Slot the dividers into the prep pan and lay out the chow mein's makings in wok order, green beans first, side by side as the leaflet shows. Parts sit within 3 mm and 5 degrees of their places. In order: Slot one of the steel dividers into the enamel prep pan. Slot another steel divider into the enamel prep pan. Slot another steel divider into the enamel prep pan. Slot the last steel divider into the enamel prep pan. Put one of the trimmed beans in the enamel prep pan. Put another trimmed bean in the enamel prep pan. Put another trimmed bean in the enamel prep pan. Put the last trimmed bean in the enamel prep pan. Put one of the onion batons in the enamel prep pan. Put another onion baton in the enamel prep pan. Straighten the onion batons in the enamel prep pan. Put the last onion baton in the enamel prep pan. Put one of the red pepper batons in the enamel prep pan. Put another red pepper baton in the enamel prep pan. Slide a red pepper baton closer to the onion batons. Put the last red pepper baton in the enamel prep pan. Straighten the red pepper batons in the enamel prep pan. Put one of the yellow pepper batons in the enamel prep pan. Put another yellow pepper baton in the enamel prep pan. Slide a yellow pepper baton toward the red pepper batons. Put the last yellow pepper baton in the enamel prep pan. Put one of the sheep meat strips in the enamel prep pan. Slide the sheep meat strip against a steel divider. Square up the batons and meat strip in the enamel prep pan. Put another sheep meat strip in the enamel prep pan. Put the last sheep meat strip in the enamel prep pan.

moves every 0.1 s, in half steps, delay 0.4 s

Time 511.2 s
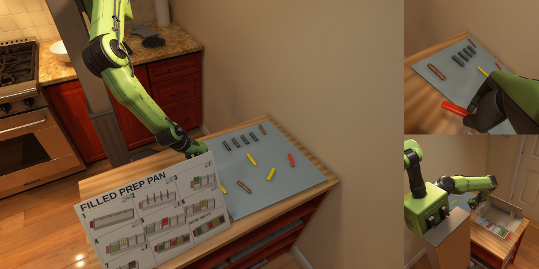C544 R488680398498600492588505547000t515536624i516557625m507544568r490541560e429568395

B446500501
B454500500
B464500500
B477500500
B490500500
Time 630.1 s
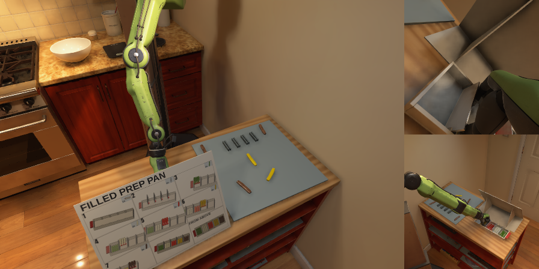C544 R458701387474596487544500410023t515520624i515573625m506544574r490540566e440598457

R500436500t499491502i498509502m500500502r500500501
R506424503500494500500t500493502
R519434510506484499500i498510503
R532450516512474497500
R538464516516470498500
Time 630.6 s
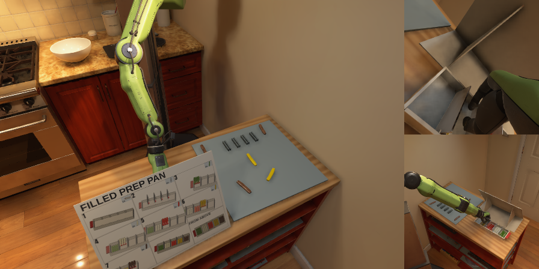C544 R458692386475596486545499411002t516535622i517559623m506544573r490540565e432586451

R540472517518470498500
R538476518521472496500
R536478518523472496500
R534478516523476493500
R533478514525480489500
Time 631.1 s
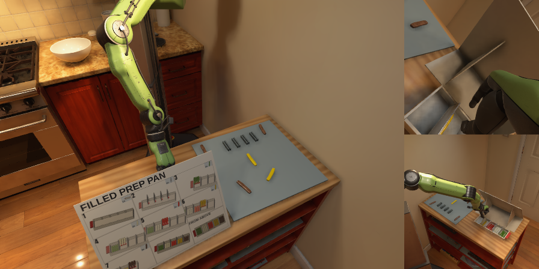C544 R465678389479597490562506422016t515525625i515569626m506544574r490540566e434566440

R532476516528482487500
R534472520528482487500
R542466525527480489500
R549462532527480493500
R554460538527480493500
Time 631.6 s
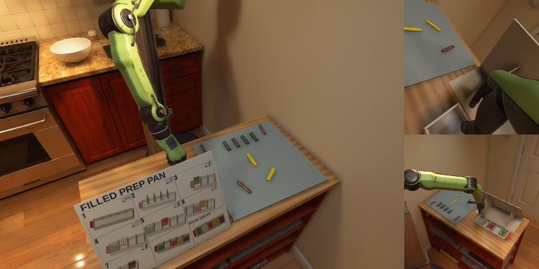C544 R475672394486599508579516441016t515525625i515569626m506544574r490540566e441559436

R552460540527482491500
R546460539530486487500
R542462541530490483500
R540462541530492481500
R538460542528494481500
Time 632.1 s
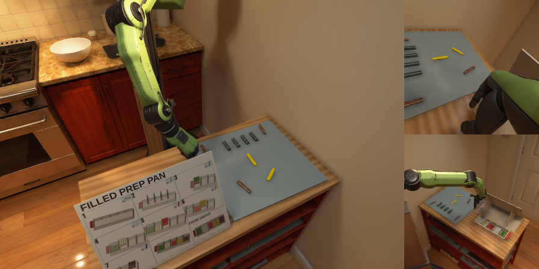C544 R488662403491594531590522462016t515525625i515569626m506544574r490540566e449554433

R539458545528492481500
R539454549528490481500
R546448541524484483500
R553438532518478486500
R565432511503474488500
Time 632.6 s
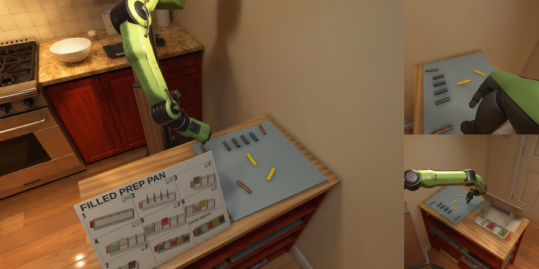C544 R500651415501583555596515475016t515525625i515569626m506544574r490540566e450555433

R573428492491472491500
R576426486483474492500
R576428486481474490500
R574426488481474490500
R574426490479476492500
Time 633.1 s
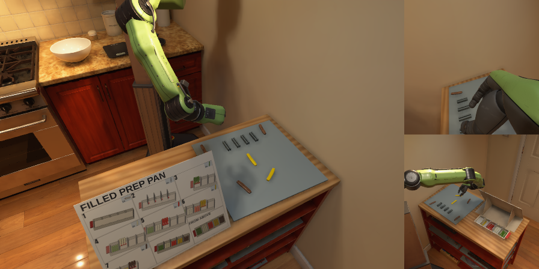C544 R515635423499575566600504496016t515525625i515569626m506544574r490540566e460550431

R575426492477478491500
R575428496477480491500
R571430498477480491500
R562434501479482494500
R552446502481486494500
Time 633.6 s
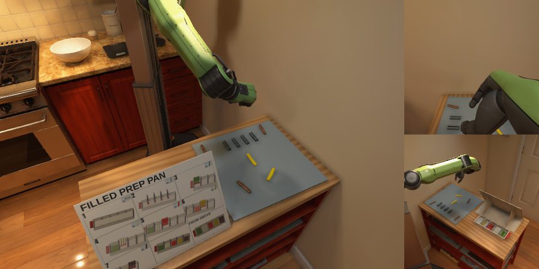C544 R535615418491587549598498521016t515525625i515569626m506544574r490540566e476536431

R542458503485488494500
R530470503488492497500
R520478502492494497500
R510488501
hold
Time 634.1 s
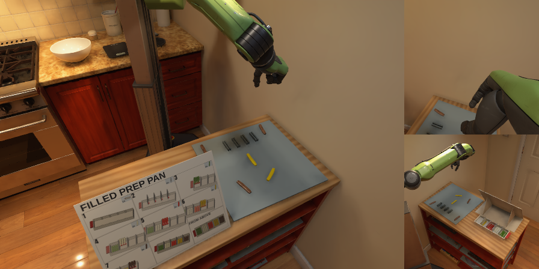C544 R553598417491595529593498537016t515525625i515569626m506544574r490540566e487524435

hold
hold
hold
R500502500
R500506500
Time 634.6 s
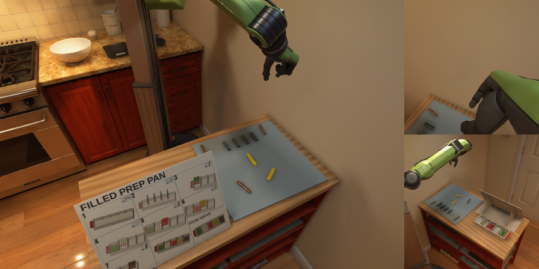C544 R556594418491597524591498541016t515525625i515569626m506544574r490540566e489522436

R500514500e500512500
R500520500e502524500
R502526500e502528500
R502532500e502532500
R500540500e500540500
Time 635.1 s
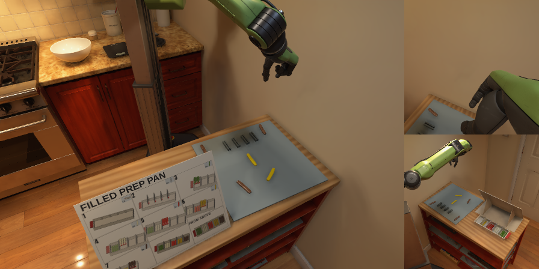C544 R556596418491597524591498541016t515525625i515569626m506544574r490540566e489523436

R500546500e500544500
R500552500e500546500
R500554500e500546500
R502550500e500544500
R502546500e500544500
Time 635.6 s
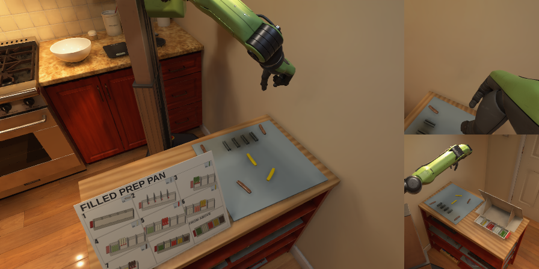C544 R556606418491597524591498541016t515525625i515569626m506544574r490540566e489534436

R502546500e500544500
R500546500e500544500
R500544500e500544500
R502544500e500542500
R502544500e500542500
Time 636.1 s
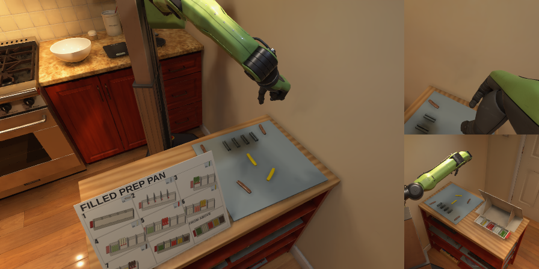C544 R556620418491597524592498540016t515525625i515569626m506544574r490540566e489547436

R502544500e500544500
R500544500e500544500
R500546498e500544500
R502546498e500544500
R502546500e500544500
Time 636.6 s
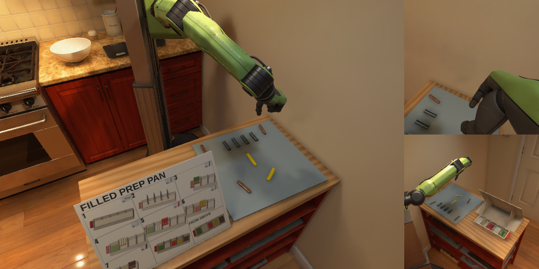C544 R556632418491597524591498540016t515525625i515569626m506544574r490540566e489559436

R502542500e500542500
R502542500e500542500
R502544500e500544500
R500546500e500544500
R500548498e500544500
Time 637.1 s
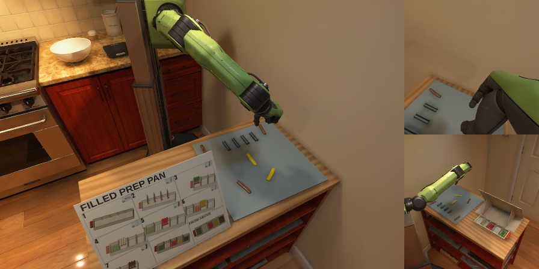C544 R556645418491597524591498540016t515525625i515569626m506544574r490540566e489572436

R500546498e500544500
R502544500e500544500
R502544500e500544500
R502546500e500544500
R500544500e500544500
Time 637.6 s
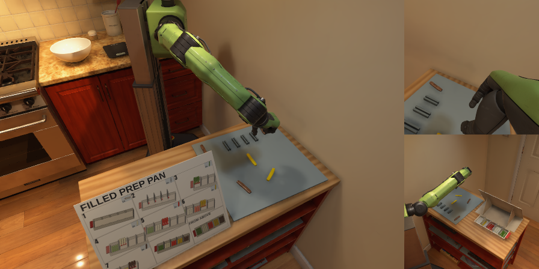C544 R556657418491597524591498540016t515525625i515569626m506544574r490540566e489584436

R500544500e500544500
R502544500e500544500
R502546500e500544500
R502546500e500544500
R500542498e500542500
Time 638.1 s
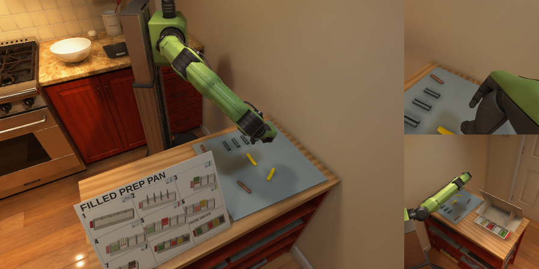C544 R556670418491597524591498540016t515525625i515569626m506544574r490540566e489597436

R500534498e502540500
R502526500e502534502
R502520500e502520500
R500512500e500510500
R498506502
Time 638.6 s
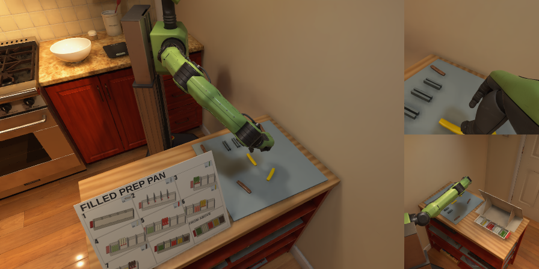C544 R556681418491597524591498541016t515525625i515569626m506544574r490540566e489609436

hold
hold
R502512500498502500500
R502526500494502499500
R504540500490502497500
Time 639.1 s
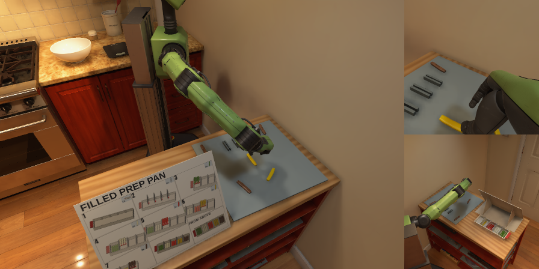C544 R556684418491597524591498541016t515525625i515569626m506544574r490540566e489612436

R504550500488504497500
R502552500488504497500
R500548502488502497500
R500536502490500497500
R500524500494500499500
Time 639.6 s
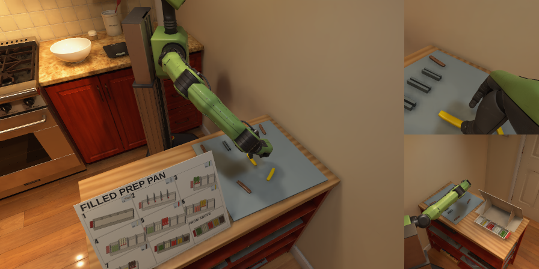C544 R557692417493598519592499539016t515525625i515569626m506544574r490540566e489614436

R500512500496502500500
hold
R498502502500500500500
hold
R500502500t499506500i500495500
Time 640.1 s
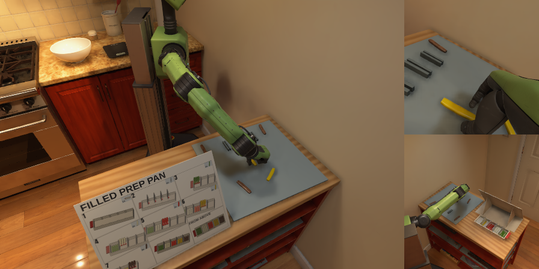C544 R557701417495599511593500538016t515525625i515568626m506544574r490540566e489616435

Ri501494500
Rt500506500i501493500
Rt501505500i501493500
Rt500505500i500493500
Rt500505500i500492500
Rt500505500i501492499
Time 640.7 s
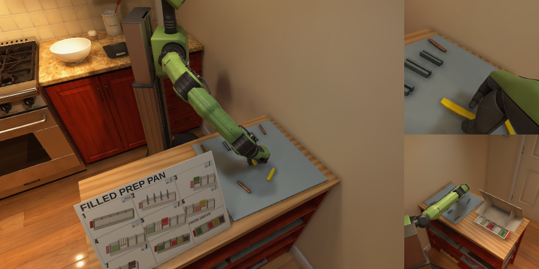C544 R557701417495599511593500538010t515530625i515565626m506544574r490540566e488615435

Rt500505500i501491499
Rt500503499i501493498
Rt501508497i502490496m500500497r500500498
Rr500500497
Rm500500497
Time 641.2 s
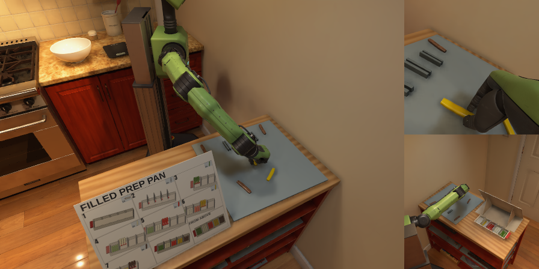C544 R557701417495599511593500538001t515535625i516558627m506544574r490540566e488615435

Ri501492497m500500497r500500497
hold
Rm500500497r500500497
hold
R500496500m500500497r500501497
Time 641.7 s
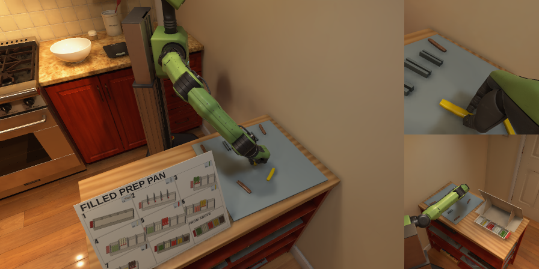C544 R557701417495599511593500538000t515535625i516556626m506544571r490540563e488615435

R500486500e500486500
R500470500m500500497e500470500
R500458502m500501498r500501499e500460500
R498452502e500458500
R500446502e500456500
R500448502e500456500
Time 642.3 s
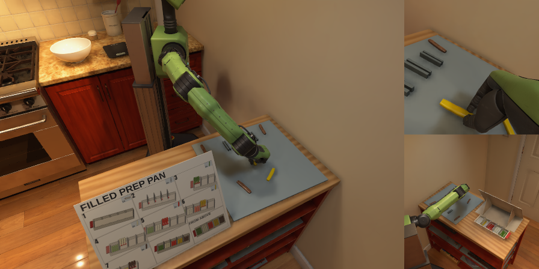C544 R557699417495599512593500538000t515535625i516557626m506544567r490541558e489612435

R498452502e500456500
R498456502e500458500
R498454502e500456500
R498454502e500456500
R498452502e500456500
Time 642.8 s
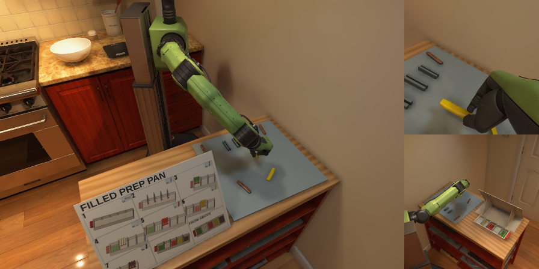C544 R557685417495599512592500538000t515535625i516557626m506545565r490542558e489600435

R498454502e500456500
R498454502e500458500
R498454502e500456500
R498454502e500456500
R498454502e500456500
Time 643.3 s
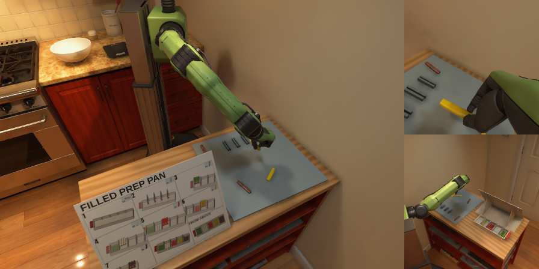C544 R557673417495599512592500538000t515535625i516557626m506545565r490542558e489587435

R500458502e500458500
R500466502e498460500
R498476502e498470500
R498488502
R500496500
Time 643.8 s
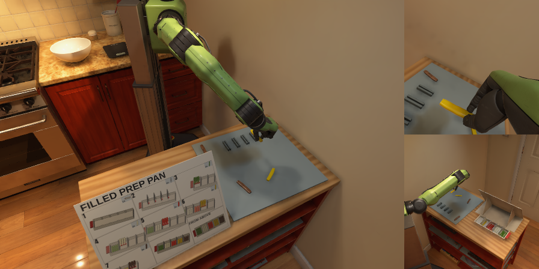C544 R557660417495599512592500538000t515535625i516557626m506545565r490542558e489575435

hold
hold
hold
R495500508504500500500
R490500515508498503500
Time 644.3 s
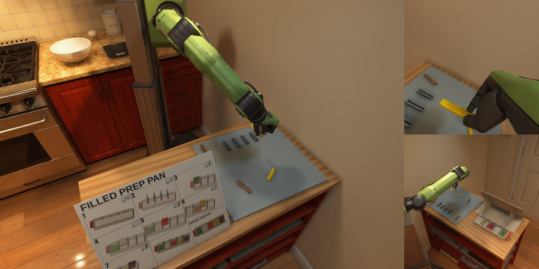C544 R557656417495599512593500538000t515535625i516557626m506545565r490542558e488571435

R485502523512498503500
R479502528517498506500
R472502537521496508500
R465502544525496509500
R462502548527496511500
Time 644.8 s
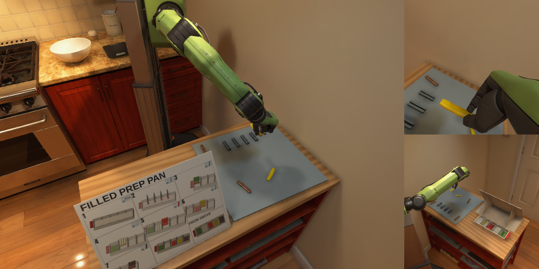C544 R556656419494599515592500539000t515535625i516557626m506545565r490542558e487571435

R462502548527494511500
R465502546527494511500
R467500541525494511500
R472500535519494510500
R479498530515496510500
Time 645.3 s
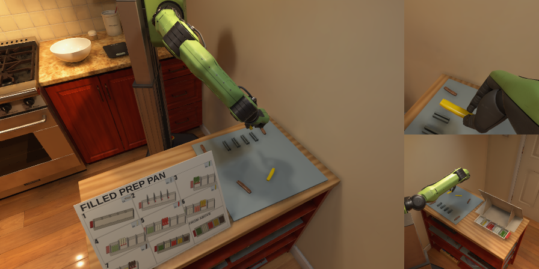C544 R547657431485592536591499542000t515535625i516557626m506545565r490542558e484574434

R483498522511498507500
R488498515508498503500
R493498507
hold
Rt502508497i501493498
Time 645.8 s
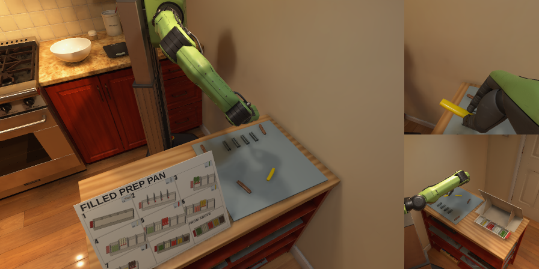C544 R539657442475582552589499546000t515535625i516557626m506545565r490542558e482576433

hold
B500500499
B500500490
B500500473
R496500498 B500500456
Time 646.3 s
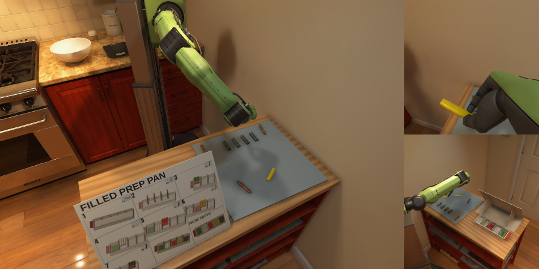C544 R538657443474580554589498546000t516536624i516557626m506545565r490542558e482577433

B500500444
R496500500500502500500 B500500440
B500500445
Rt500508498i501491497 B500500456
B500500472
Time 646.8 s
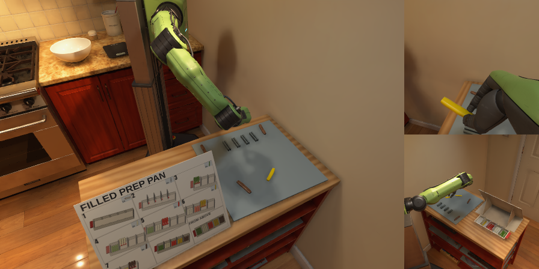C544 R529657437477580555592498540000t516536624i516557626m506545565r490542558e472577431

hold
R504498502
hold
hold
hold
